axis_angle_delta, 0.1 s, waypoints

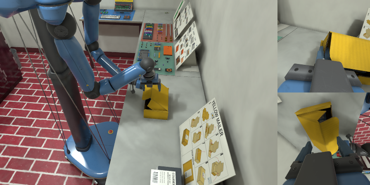R 451 -31 987, 12 28 -95, -99 5 -11, 86. L 461 112 898, 98 -1 -19, 0 -100 3, 6. Base. Camera 478 -954 1773, -9 74 -66, 99 11 0

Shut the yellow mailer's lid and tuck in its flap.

right position: 0.0 0.7 -0.2; rotation: 0.43 0.86 0.28 3.4
left position: 0.1 0.0 0.0; rotation: 0.17 0.97 0.19 0.5; gripper: 0.0
base: 0.1 0.0 0.0
